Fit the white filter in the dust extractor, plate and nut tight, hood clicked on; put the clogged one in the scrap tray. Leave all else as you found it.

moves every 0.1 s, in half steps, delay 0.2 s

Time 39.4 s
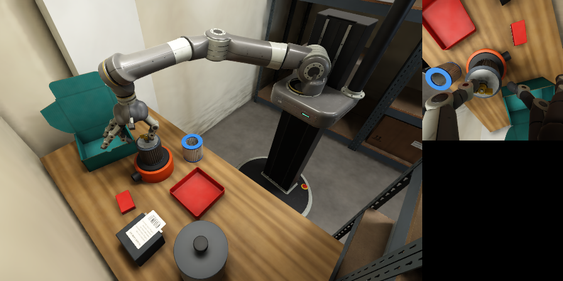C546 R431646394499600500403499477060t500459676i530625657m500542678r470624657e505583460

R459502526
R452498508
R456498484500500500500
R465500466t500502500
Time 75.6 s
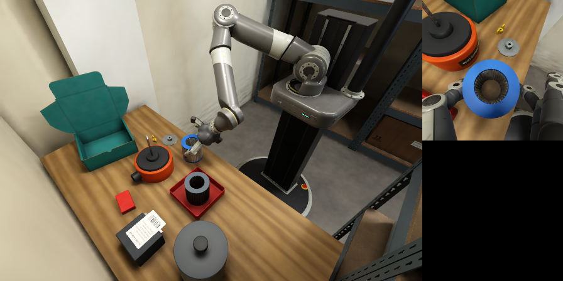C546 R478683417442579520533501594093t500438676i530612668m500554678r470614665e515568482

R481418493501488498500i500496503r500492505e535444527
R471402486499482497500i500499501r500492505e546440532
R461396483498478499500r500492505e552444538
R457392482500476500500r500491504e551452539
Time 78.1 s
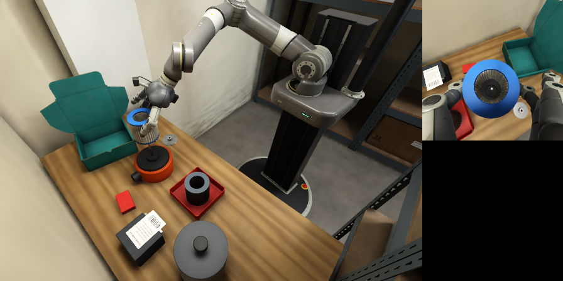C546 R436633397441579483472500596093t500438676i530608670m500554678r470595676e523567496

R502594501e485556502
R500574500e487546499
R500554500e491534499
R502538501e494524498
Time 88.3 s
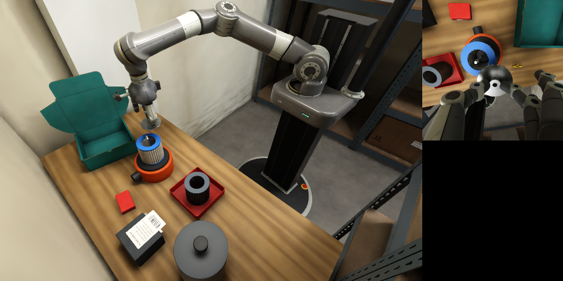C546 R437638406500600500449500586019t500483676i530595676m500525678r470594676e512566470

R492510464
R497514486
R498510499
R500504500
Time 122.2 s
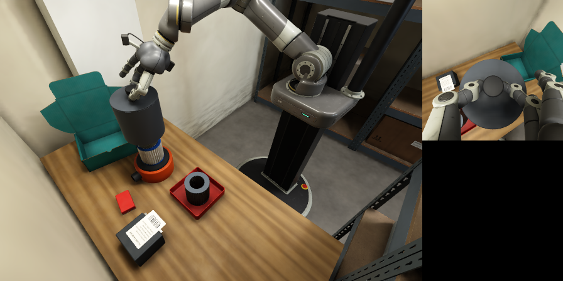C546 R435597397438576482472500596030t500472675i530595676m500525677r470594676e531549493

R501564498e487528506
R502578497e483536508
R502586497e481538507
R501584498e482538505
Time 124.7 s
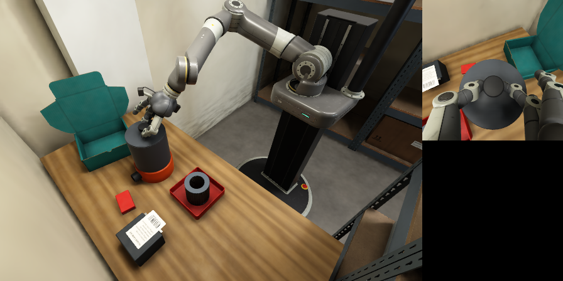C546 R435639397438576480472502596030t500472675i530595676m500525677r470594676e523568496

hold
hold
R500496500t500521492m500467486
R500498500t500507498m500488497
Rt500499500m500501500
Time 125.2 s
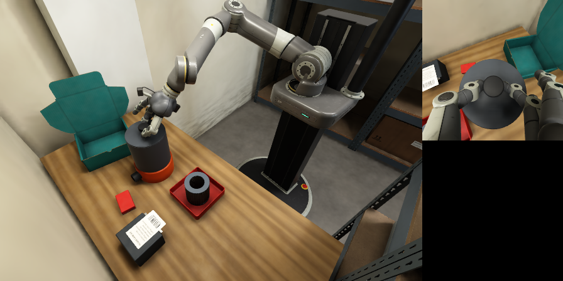C546 R435639397438576481472501596030t500472675i530595676m500525677r470594676e523569497

Rt500498500m500502500
Rt500497500m500502500
Rt500496500m500503500
Rt500487500i500514493m500513499r500513493
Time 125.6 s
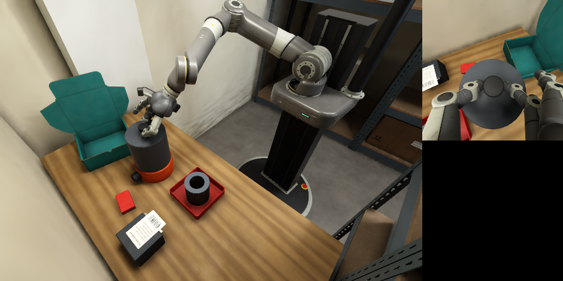C546 R435638397438576482472500596036t500469675i530595676m500529678r470594676e523568496

R502498501t500478500i500517491m500523499r500517491
R508490503t500484500i500516490m500518499r500522488
R518476505i500515489m500509500r500514491
R531458508t500497500i500513490m500501500r500512491
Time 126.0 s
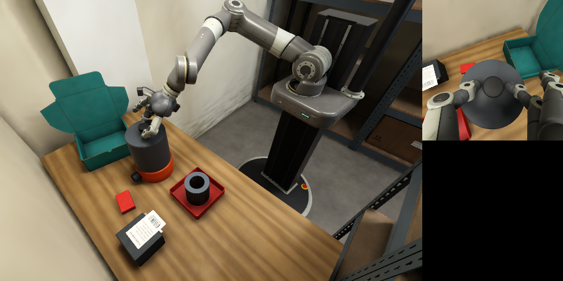C546 R436638397438576482472500596066t500455676i530609669m500544678r470607669e523567496

R539444510i500510492e530460517
R542436512r500504497e535458520
R544436513r500505496e539456517
R540442511i500501499r500505496e538458515
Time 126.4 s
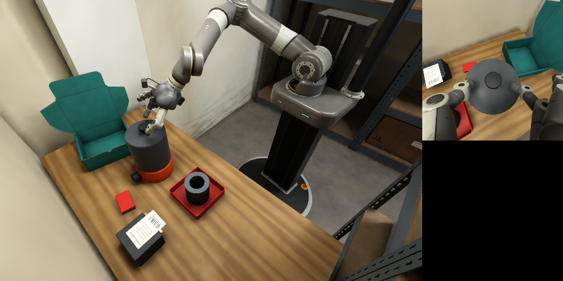C546 R443628399438576482472500596075t500450676i530623658m500549678r470619662e530559500

R536448511i500501499r500504496e535464513
R526460507e525474509
R517474504
R508488503
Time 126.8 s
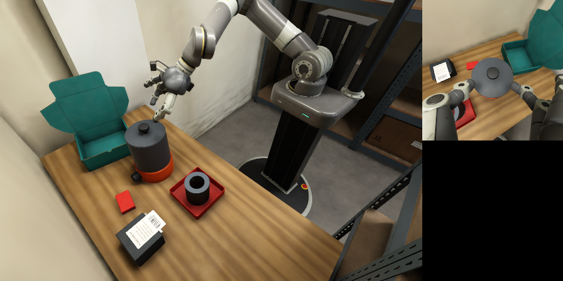C546 R451615402437576482472500596075t500450676i530624657m500548678r470623658e537551503

hold
R500498500
hold
hold
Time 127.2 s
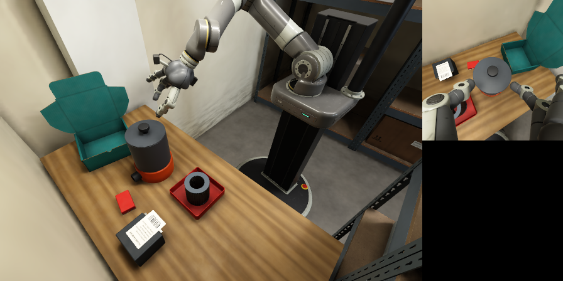C546 R453613402438576482472500596075t500450676i530625657m500548678r470624657e539550503

hold
hold
hold
hold
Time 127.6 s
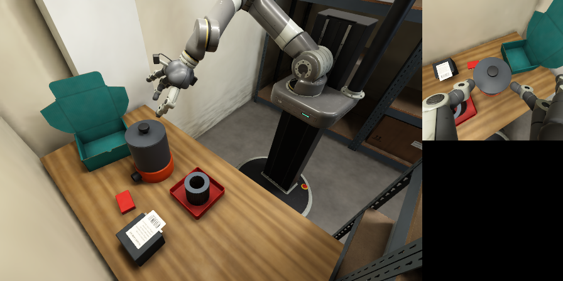C546 R452613402438576482472500596075t500450676i530625657m500548678r470624657e538550503

hold
hold
hold
hold
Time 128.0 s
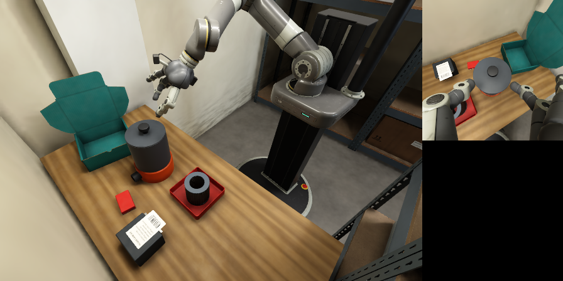C546 R452613402438576482472500596075t500450676i530625657m500548678r470624657e538550503

done
